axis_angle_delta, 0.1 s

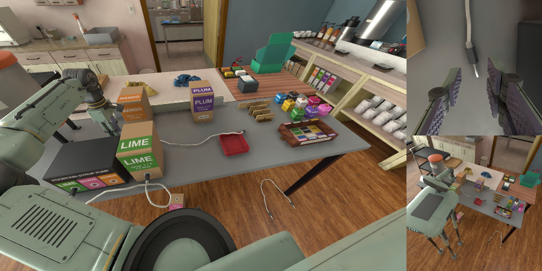R 777 213 895, 0 0 -100, -98 21 0, 31. Base. Camera 231 -26 1346, 64 -22 -74, -32 -95 0

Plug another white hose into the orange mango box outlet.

position: 0.1 -0.5 -1.5; rotation: 0.21 -0.07 0.98 3.7
